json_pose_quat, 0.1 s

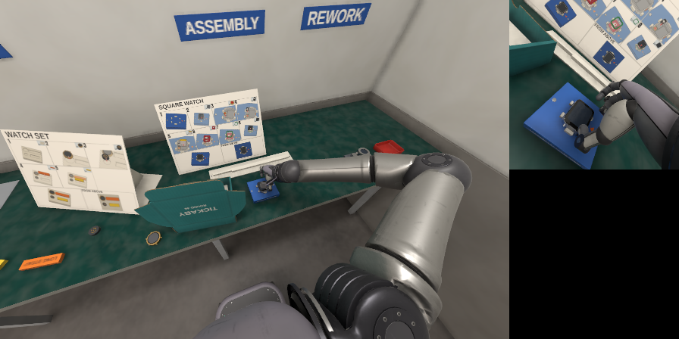R 484 -189 45, 0 21 -98, 100 -1 0, 33, tips 13 8 93, 13 71 93, 6 37 62, -8 34 55. Base. Head -19 51. Camera 123 -27 615, 60 -20 -78, -32 -95 0
{"arm": {"position": [0.484, -0.189, 0.045], "rotation": [0.074, -0.706, -0.700, -0.074], "gripper": 0.033, "thumb": [0.013, 0.008, 0.093], "index": [0.013, 0.071, 0.093], "middle": [0.006, 0.037, 0.062], "ring": [-0.008, 0.034, 0.055]}, "base": [0.000, 0.000, 0.000], "head": [-0.326, 0.889]}

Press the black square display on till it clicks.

{"arm": {"position": [0.492, -0.195, 0.048], "rotation": [0.026, -0.706, -0.707, -0.025], "gripper": 0.034, "thumb": [0.013, 0.008, 0.092], "index": [0.013, 0.070, 0.093], "middle": [0.006, 0.037, 0.063]}}
